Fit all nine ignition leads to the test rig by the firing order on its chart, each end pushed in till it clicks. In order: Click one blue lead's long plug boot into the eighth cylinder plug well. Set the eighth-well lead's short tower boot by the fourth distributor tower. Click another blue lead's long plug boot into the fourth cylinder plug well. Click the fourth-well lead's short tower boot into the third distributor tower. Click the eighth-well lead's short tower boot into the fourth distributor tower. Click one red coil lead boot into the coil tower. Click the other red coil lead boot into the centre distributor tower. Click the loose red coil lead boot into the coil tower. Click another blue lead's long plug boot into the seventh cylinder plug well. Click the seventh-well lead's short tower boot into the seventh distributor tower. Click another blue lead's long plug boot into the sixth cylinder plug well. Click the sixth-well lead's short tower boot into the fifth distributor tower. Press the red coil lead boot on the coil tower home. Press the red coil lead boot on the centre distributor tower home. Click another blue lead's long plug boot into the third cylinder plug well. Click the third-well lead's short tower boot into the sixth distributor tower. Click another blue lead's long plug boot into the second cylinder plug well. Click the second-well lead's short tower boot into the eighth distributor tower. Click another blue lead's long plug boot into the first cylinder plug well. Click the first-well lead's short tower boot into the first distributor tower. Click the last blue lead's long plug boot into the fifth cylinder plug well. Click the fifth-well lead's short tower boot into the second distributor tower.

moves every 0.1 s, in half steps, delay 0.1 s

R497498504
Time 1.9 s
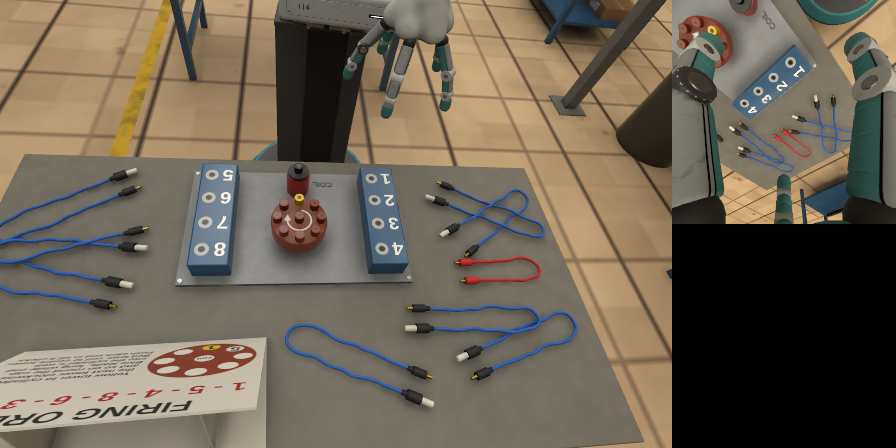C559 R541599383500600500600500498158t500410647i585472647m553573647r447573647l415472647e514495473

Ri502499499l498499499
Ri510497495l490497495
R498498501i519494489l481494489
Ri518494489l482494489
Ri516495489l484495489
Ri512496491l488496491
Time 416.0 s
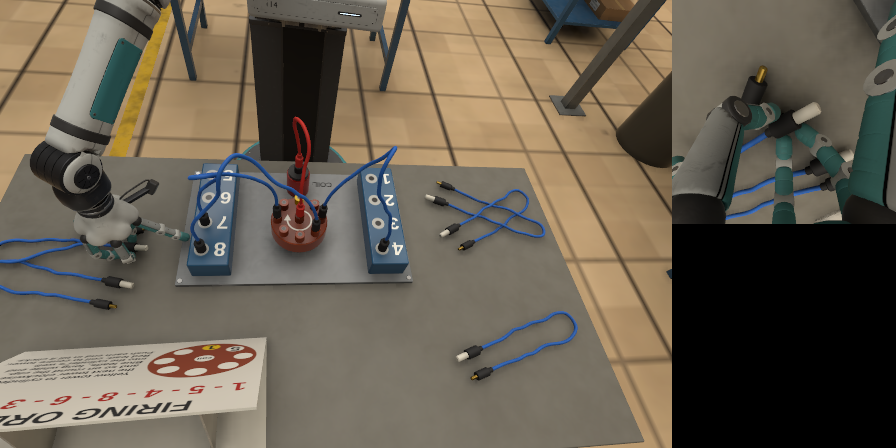C559 R413682338500600500490500401021t500482647i611464631m511515647r489515647l390464632e451565415

Rt500504497m498498498r502497498
Rt500509495i499500501m496495496r504494496l500500499
Rt500513492i496501503m494492494r506491493l503501502
Rt500513493i493502506l505501504
R501494502i494502505m495492495l505501504
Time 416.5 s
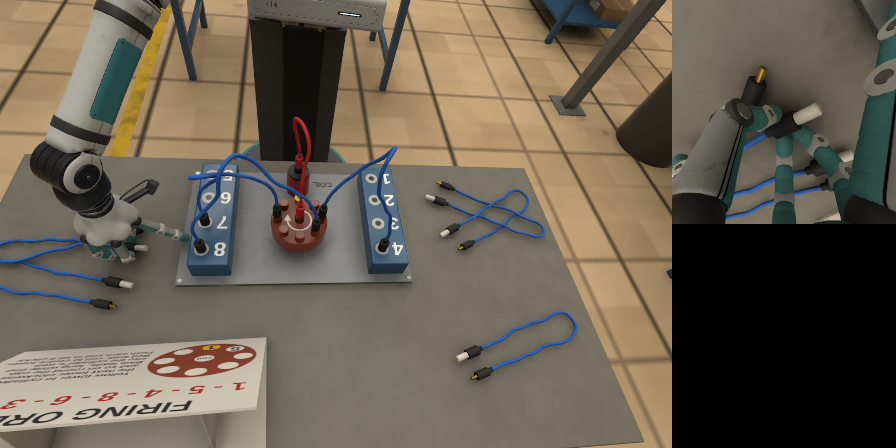C559 R413682338500600500490500401017t500483646i608465633m509514646r491514646l395466636e451565415

R501484502i494502505r505491495l503501502
R501470502i495502504l502501501
R502454504i496501503
R501442502m496491496l504501503
R501440502r505490495l506502504
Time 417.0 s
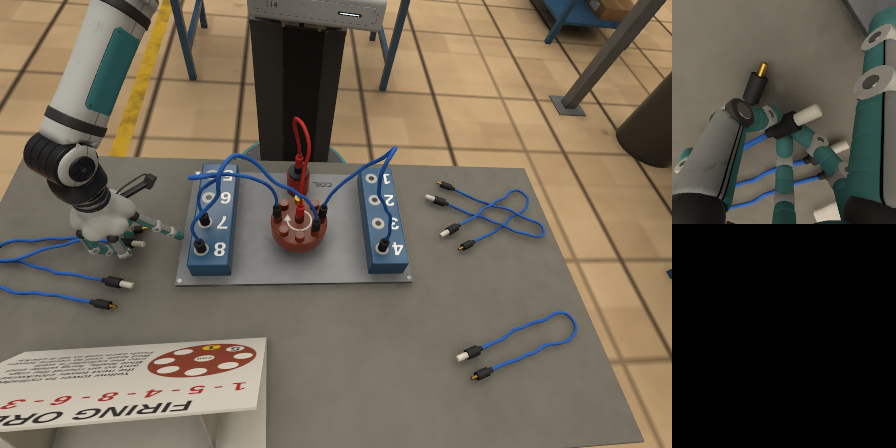C559 R413675338500600500490500401017t500483646i601467639m509514646r491514646l400468639e452558417

R501452502l505501503
R501476502m496491495r505490494l500500499
R501494502l500500499
Rl502501501
Rl505502503
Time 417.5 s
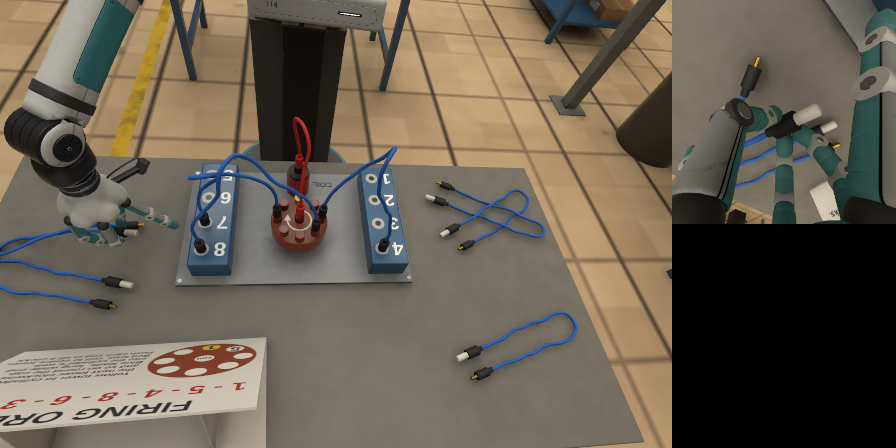C559 R413668338500600500490500401017t500483647i600467640m509513646r491514646l404469642e453555418

hold
hold
hold
hold
Rm497491496r504490495l501500500
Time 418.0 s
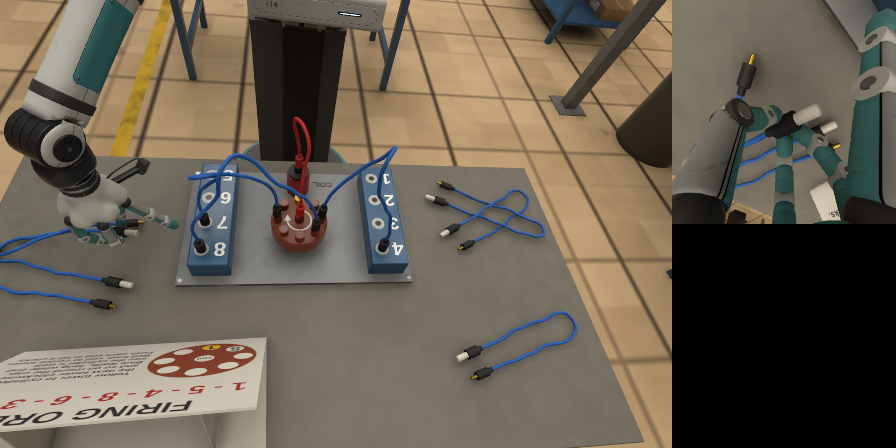C559 R413668338500600500490500401017t500483647i600467640m509513646r491514646l409470645e453555418

hold
R503494514499500503500
R507486537499498507500m497491495l501500500
R511478559500496509500
R513474572500494509500
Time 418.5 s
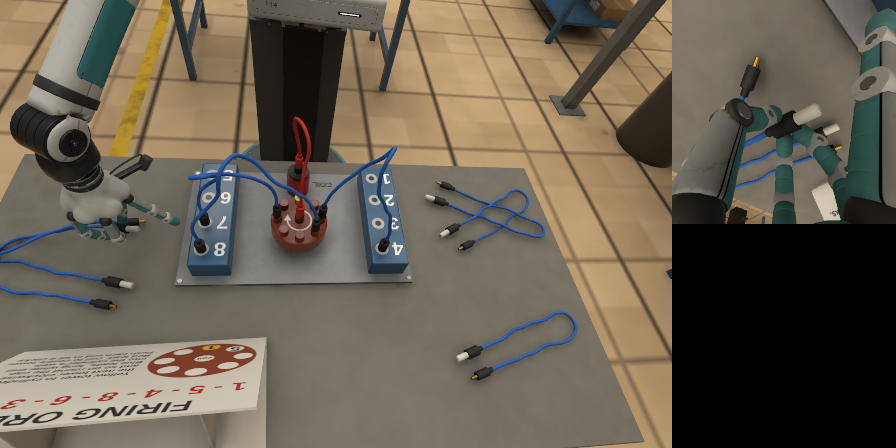C559 R414666343497600499491499400017t500483647i600467640m509513646r491514647l410471645e454545421

R513476576499494512500
R514476578499494512500
R515474577501494511500i499500500r503489494
R514474578501496511500
R516476574500494513500
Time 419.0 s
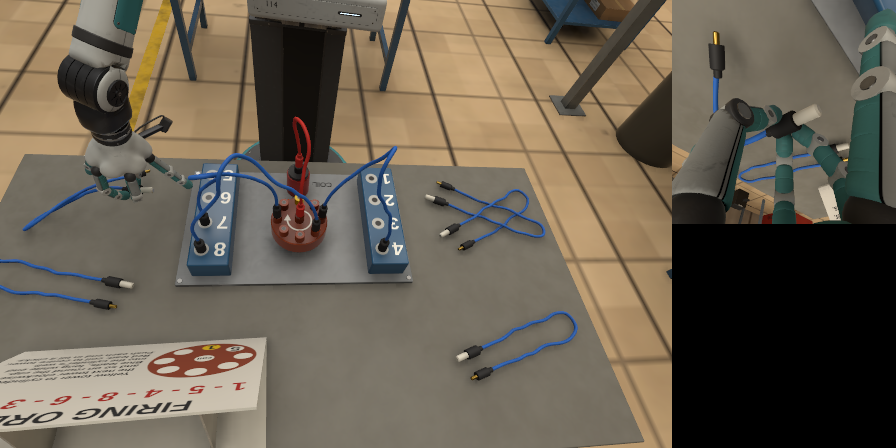C559 R417660363487599498497497400017t500483647i599468641m509513646r491513646l411471645e459525432

R523478569500492518500i496502502
R529482555500490522500i494502503m498492496
R530490534501486529500
R527496518500484531500i494502503
R526498512500484531500
